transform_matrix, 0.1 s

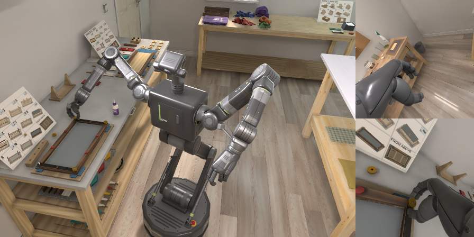R 199 -661 59, 0 0 -100, 8 -100 0, 31, tips 14 23 124, 24 69 125, 7 69 125, -10 43 57, -22 41 51. L 331 393 271, 0 0 -100, -95 30 0, 46, tips 15 -16 124, 24 -77 125, 6 -77 125, -10 -40 66, -22 -39 60. Base. Camera 1015 607 1119, -68 -40 -62, -52 85 1
right matrix: 0.997 0.075 0.003 0.199 0.075 -0.997 0.001 -0.661 0.003 -0.001 -1.000 0.059; gripper: 0.031; thumb: 0.014 0.023 0.124; index: 0.024 0.069 0.125; middle: 0.007 0.069 0.125; ring: -0.010 0.043 0.057; little: -0.022 0.041 0.051
left matrix: -0.299 -0.954 -0.001 0.331 -0.954 0.299 -0.004 0.393 0.004 0.000 -1.000 0.271; gripper: 0.046; thumb: 0.015 -0.016 0.124; index: 0.024 -0.077 0.125; middle: 0.006 -0.077 0.125; ring: -0.010 -0.040 0.066; little: -0.022 -0.039 0.060
base: 0.000 0.000 0.000

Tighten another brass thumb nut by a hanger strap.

right matrix: 0.863 0.505 0.012 0.198 0.505 -0.863 0.000 -0.659 0.010 0.006 -1.000 0.059; gripper: 0.032; thumb: 0.015 0.023 0.124; index: 0.024 0.070 0.125; middle: 0.007 0.070 0.125; ring: -0.010 0.040 0.062; little: -0.021 0.039 0.056
left matrix: -0.299 -0.954 -0.001 0.330 -0.954 0.299 -0.004 0.393 0.004 0.000 -1.000 0.272; index: 0.024 -0.076 0.125; little: -0.021 -0.039 0.059
